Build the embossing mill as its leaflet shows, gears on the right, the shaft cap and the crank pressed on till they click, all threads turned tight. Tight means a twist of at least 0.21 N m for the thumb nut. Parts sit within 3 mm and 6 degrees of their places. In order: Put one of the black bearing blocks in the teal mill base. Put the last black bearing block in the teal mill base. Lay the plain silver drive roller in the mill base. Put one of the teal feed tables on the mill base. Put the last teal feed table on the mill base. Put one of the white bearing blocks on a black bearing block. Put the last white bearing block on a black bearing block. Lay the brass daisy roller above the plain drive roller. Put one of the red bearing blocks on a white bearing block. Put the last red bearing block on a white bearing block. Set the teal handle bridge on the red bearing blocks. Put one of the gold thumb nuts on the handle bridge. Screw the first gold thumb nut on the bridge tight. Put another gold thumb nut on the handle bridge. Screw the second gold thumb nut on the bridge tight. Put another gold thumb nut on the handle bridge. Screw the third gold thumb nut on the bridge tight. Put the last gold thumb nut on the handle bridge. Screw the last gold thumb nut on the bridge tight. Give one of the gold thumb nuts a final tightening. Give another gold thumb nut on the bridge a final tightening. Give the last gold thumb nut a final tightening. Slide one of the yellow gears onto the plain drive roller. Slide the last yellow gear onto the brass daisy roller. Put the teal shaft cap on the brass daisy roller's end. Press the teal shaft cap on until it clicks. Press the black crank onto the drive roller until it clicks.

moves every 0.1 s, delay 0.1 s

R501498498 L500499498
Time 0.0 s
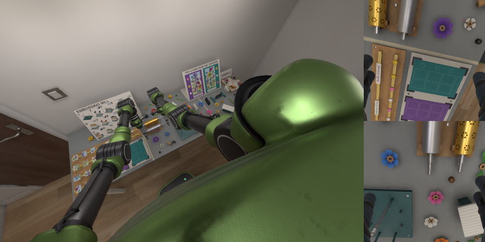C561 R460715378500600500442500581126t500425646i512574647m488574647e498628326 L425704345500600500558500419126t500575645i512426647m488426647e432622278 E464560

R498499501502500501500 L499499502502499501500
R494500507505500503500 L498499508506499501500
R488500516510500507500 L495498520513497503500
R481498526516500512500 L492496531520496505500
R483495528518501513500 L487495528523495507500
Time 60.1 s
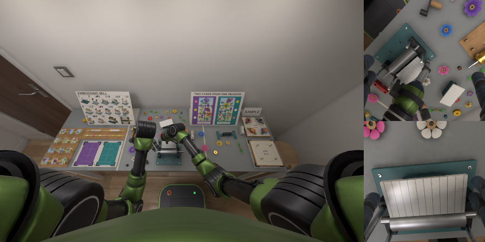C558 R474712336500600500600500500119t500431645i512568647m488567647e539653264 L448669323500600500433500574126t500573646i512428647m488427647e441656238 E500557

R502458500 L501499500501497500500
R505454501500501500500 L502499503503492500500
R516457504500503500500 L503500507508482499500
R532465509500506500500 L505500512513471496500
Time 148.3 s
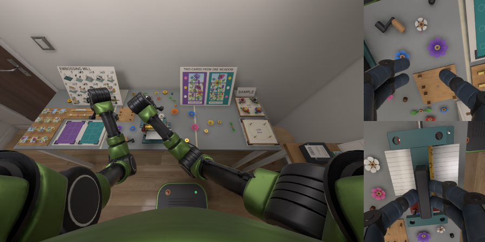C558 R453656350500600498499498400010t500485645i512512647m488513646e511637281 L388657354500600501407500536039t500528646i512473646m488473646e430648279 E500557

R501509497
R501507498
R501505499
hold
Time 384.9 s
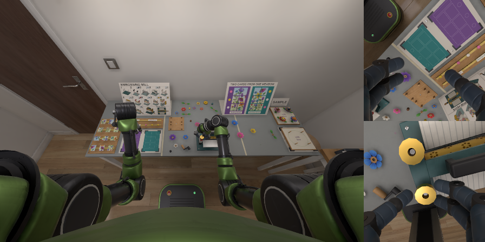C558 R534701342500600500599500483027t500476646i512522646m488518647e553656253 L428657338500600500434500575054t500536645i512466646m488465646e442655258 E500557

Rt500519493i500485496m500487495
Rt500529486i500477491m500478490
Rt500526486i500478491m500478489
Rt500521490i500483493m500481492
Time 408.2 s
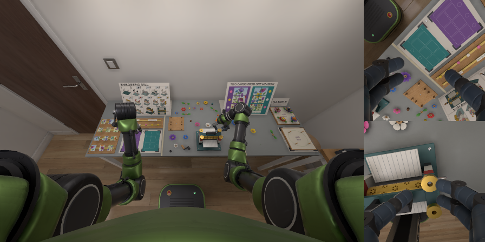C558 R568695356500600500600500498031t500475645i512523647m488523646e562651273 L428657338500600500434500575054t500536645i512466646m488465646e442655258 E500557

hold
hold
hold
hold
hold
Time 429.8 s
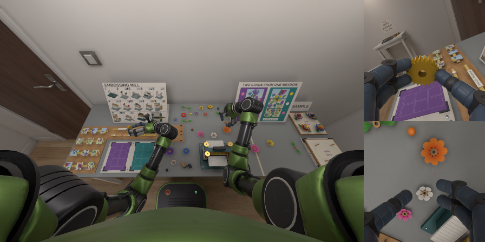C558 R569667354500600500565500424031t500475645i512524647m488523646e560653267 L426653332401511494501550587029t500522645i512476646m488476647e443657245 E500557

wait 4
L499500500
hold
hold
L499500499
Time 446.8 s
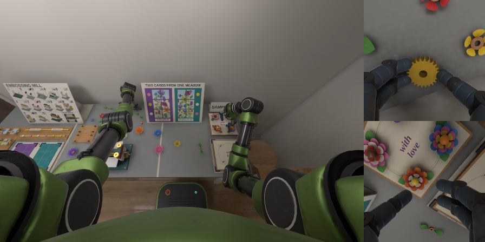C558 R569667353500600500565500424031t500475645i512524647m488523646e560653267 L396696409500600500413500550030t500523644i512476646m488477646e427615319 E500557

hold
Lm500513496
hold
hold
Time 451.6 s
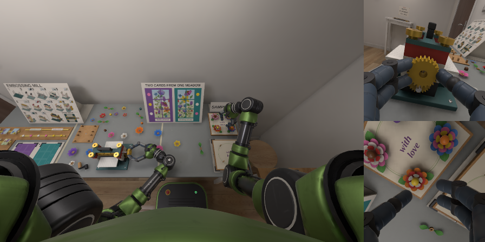C558 R569667354500600500565500424031t500475645i512524647m488523646e560653268 L421678307400500495495487599029t500523645i512477646m488478646e430654225 E500557

hold
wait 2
L499499499
L497499499501501501500
L494500499
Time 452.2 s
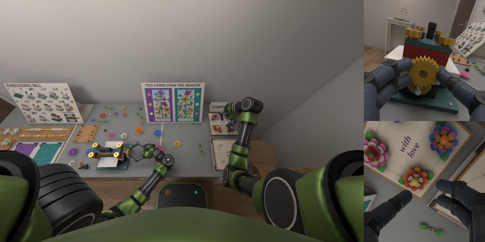C558 R569667354500600500565500424031t500475645i512524647m488523646e560653268 L420678307400500496496487599029t500523645i512477646m488478646e430654225 E500557

L492500499
L491500499500501500500
L493499499
L495499499
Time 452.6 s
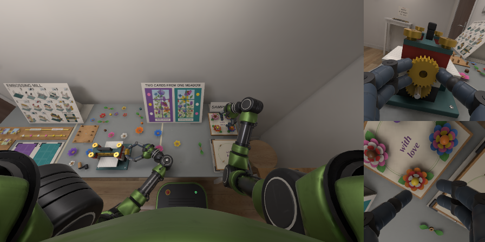C558 R569667354500600500565500424031t500475645i512524647m488523646e560653268 L418678307400500497497487599029t500523645i512477646m488478646e430653223 E500557

hold
L499500499
hold
hold
L494500499
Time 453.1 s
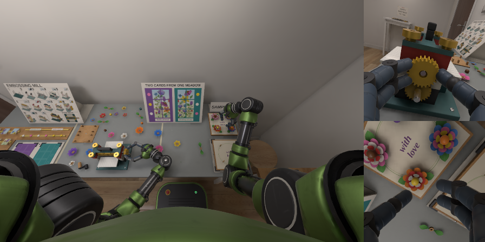C558 R569667354500600500565500424031t500475645i512524647m488523646e560653268 L417678307400500497497487599029t500523645i512477646m488478646e430653223 E500557

L489500499
L488500498
L491500499500501501500
L495500499
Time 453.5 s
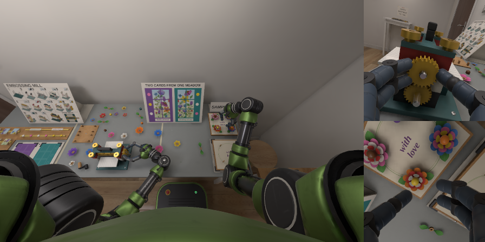C558 R569667354500600500565500424031t500475645i512524647m488523646e560653268 L414678307400500497497487599029t500523645i512477646m488478646e430653221 E500557

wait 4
Lt500489497i500510497m500510497
Lt500496499i500504499m500503499
Lt500501500i500499500m500499500
Lt500502500i500498500m500498500
Lt500503500i500497500m500497500
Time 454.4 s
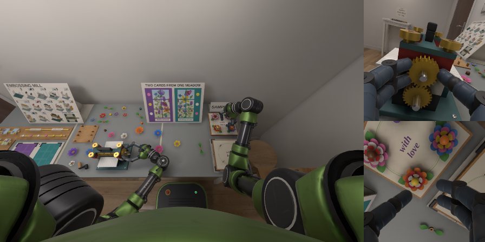C558 R569667354500600500565500424031t500475645i512524647m488523646e560653268 L413679307400499498498487599034t500526645i512474647m488475646e430653220 E500557

Lt500504500i500496500m500496500
Lt500505500i500495500m500495500
Lt500506500
Lt500505501
Lt500504501
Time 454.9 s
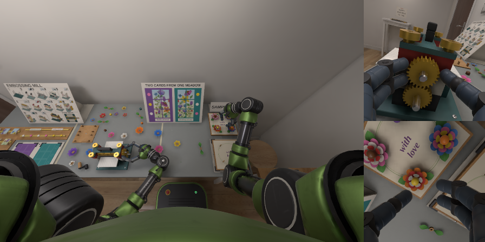C558 R569667354500600500565500424031t500475645i512524647m488523646e560653268 L413679307400499498498487599045t500532645i512470647m488470646e430653220 E500557

L500499499t500503501
L505499499
L512499500500500499500
L521499507501500496500t500499500
L525499517502500491500t500498500
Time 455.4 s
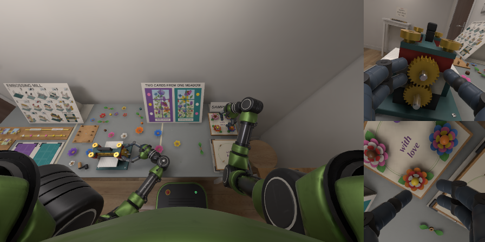C558 R569667354500600500565500424031t500475645i512524647m488523646e560653268 L416678308400499498498487599047t500534646i512470647m488470646e430653222 E500557

L519498537505499483500
L508497555507498474500t500496500i500504500m500503501
L496495571509498466500t500494500i500505500m500504501
L490495580510497462500i500505500m500504500
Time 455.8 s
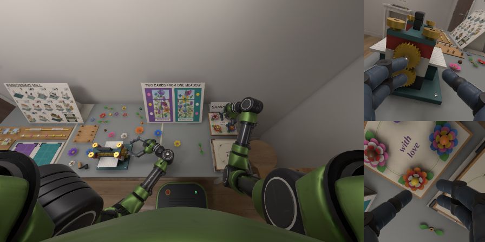C558 R569667354500600500565500424031t500475645i512524647m488523646e560653268 L421679320402520497493482598043t500531646i512471647m488471647e437656232 E500557

L486494584510497460500t500497500i500501500m500501500
L485494586510496459500t500494498i500504499m500505499
L484494587510495459500t500498500i500503500m500503500
L484495587510495459500t500494498i500505499m500505499
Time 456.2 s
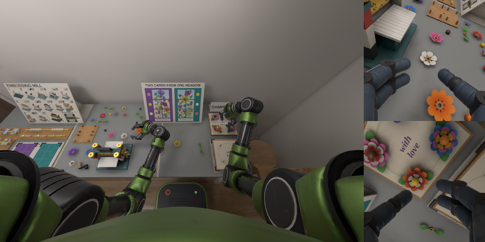C558 R569667354500600500565500424031t500475645i512524647m488523646e560653267 L418678347420560496479479595033t500525645i512475646m488475646e445656253 E500557

L483495588509494458500t500500501i500501500m500501500
L483495587508493458500
L482495587507492458500t500502501i500499501
L483499583506492460500
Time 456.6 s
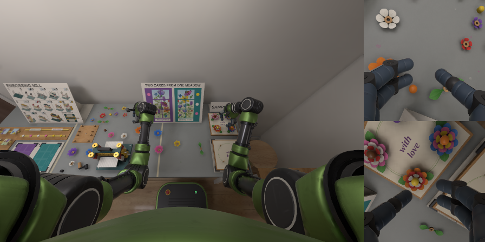C558 R569667354500600500565500424031t500475645i512524647m488523646e560653267 L413678376456590498462484591030t500524646i512477646m488477646e442649281 E500557

L485510573504493465500
L488521558503494471500
L492520537502496480500
L495513520502497488500
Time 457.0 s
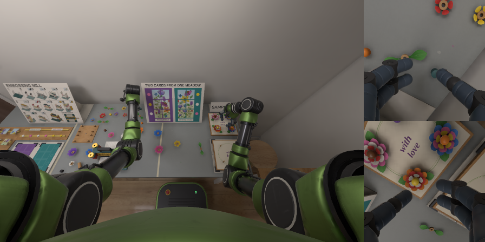C558 R569667353500600500565500424031t500475645i512524647m488523646e560653267 L410682400493600499451498587031t500524646i512477647m488477646e434636301 E500557

hold
hold
hold
hold
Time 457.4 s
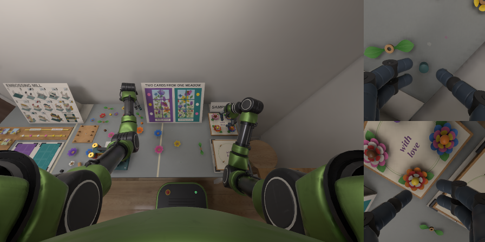C558 R569667353500600500565500424031t500475645i512524647m488523646e560653267 L409685403500600500450500586031t500524646i512477647m488477646e432634303 E500557

L505502503
L509506507
L510512508
L508518505
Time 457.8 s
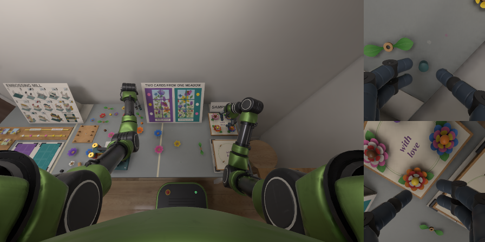C558 R569667353500600500565500424031t500475645i512524647m488523646e560653267 L411686405500600500450500586031t500524646i512477647m488477646e433633304 E500557

L504522502
L502523500
L500519499
L500514499
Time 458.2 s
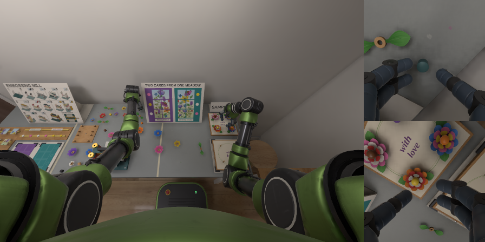C558 R569667353500600500565500424031t500475645i512524647m488523646e560653267 L412694406500600500450500586031t500524646i512477647m488477646e434632305 E500557

hold
hold
hold
Lt500495500i500505500m500504500
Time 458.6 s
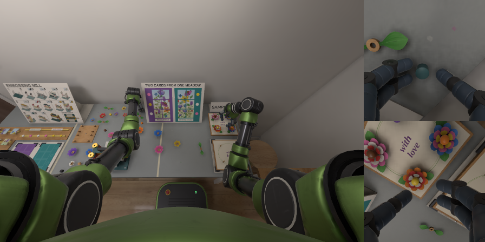C558 R569667353500600500565500424031t500475645i512524647m488523646e560653267 L412696406500600500450500586030t500524646i512477647m488477646e434632305 E500557

Li500506500
Lt500495500m500504500
Lt500495500i500506500m500504500
Lt500495500i500506500m500504500
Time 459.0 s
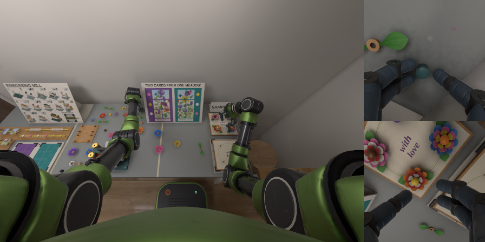C558 R569667353500600500565500424031t500475645i512524647m488523646e560653267 L412696406500600500450500586020t500519646i512482647m488481646e434632305 E500557

Lt500495500i500506500m500504500
Lt500495500i500506500m500504500
Lt500495500i500506500m500504500
Lt500500499i500501499m500504500
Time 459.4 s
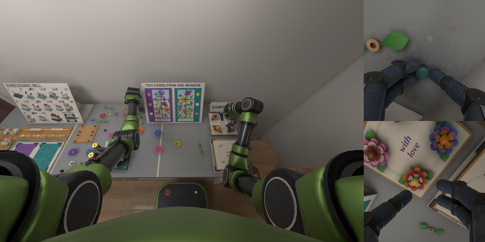C558 R569667353500600500565500424031t500475645i512524647m488523646e560653267 L412696406500600500450500586011t500514646i512487648m488486646e433632305 E500557

Lt500500499m500504500
Lm500505500
Lt500497499i500503499m500500499
Lt500494499i500506499m500502499
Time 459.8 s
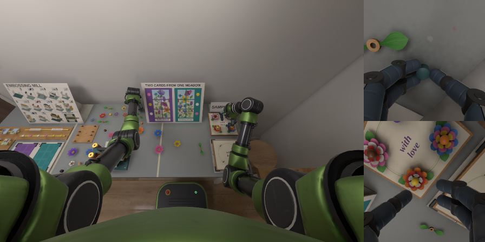C558 R569667353500600500565500424031t500475645i512524647m488523646e560653267 L412696406500600500450500586011t500515645i512487647m488488647e434632305 E500557

Lt500492497i500507498m500503498
Lt500493498
hold
Lm500504498
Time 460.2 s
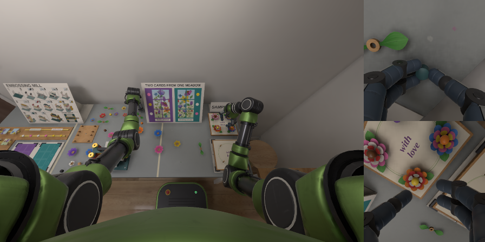C558 R569667353500600500565500424031t500475645i512524647m488523646e560653267 L412696406500600500450500586009t500513645i512488647m488488646e434632305 E500557

Lm500505498
hold
hold
L500491499
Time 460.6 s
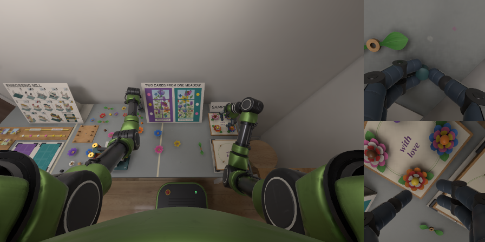C558 R569667353500600500565500424031t500475645i512524647m488523646e560653267 L412696406500600500450500586008t500513645i512488647m488488646e434632305 E500557

L500479499t500493498i500507498
L500454497500500501500t500493497
L501435493500501503500
L503433479500502509500m500505498
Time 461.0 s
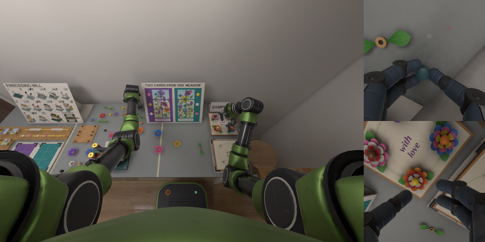C558 R569667353500600500565500424031t500475645i512524647m488523646e560653267 L412681405498600500450499587008t500513645i512488647m488488646e434633304 E500557

L506445462499504517500t500493497i500507497m500506498
L509467441498506526500
L511484425498507534500
L513496414496508538500
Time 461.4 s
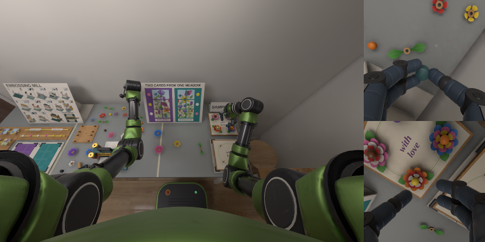C558 R569667353500600500565500424031t500475645i512524647m488523646e560653267 L414671390475597501457488589007t500513645i512488647m488488646e440643291 E500557

L513500410495508540500
L512501409494507541500
L511502409494507542500
L510503409493506542500
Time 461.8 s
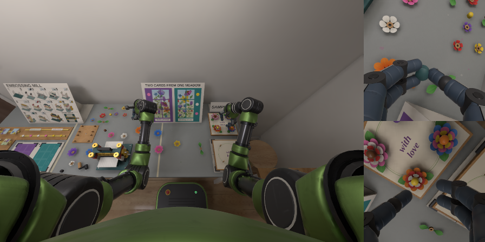C558 R569667354500600500565500424031t500475645i512524647m488523646e560653267 L417671361435576500473476593007t500513645i512488647m488488646e445655262 E500557

L510503409492506542500
L510503410491505542500
L510503411491504542500
L508503415492502540500
